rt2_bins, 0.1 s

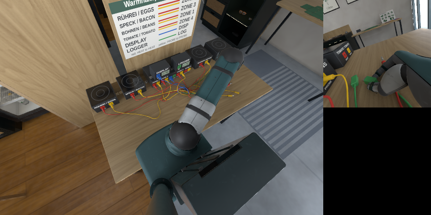R 371 -587 811, 79 -36 -50, -41 -91 0, 4, tips 17 33 125, 16 59 126, 6 44 71. Base. Head -31 62. Camera -5 140 1579, 40 -24 -88, -51 -86 0

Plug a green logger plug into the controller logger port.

0 128 128 128 128 128 128 255 128 128 128 128 128 128 128 128 128 128 128 128 128 128
